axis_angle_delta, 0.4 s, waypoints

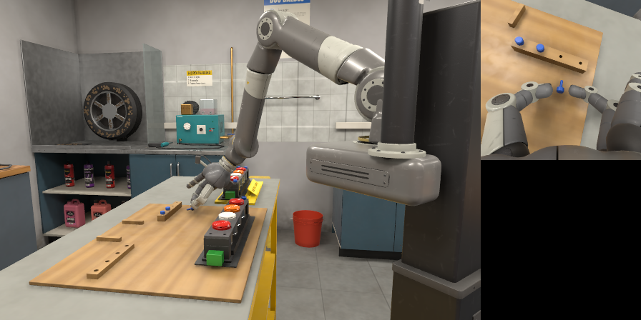R 672 207 37, 36 57 -74, 89 -46 7, 27, tips 0 -26 158, 30 124 158, 0 24 160, -30 124 157. Base. Camera -388 689 369, 83 -54 -15, -55 -84 -1

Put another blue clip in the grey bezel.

position: 0.3 0.3 -0.7; rotation: -0.58 0.38 -0.72 8.1; gripper: 1.9; thumb: 0.0 0.4 -0.2; index: 0.0 -0.1 0.1; middle: 0.0 -0.6 -0.2; ring: 0.0 -0.3 0.2
base: 0.0 0.0 0.0
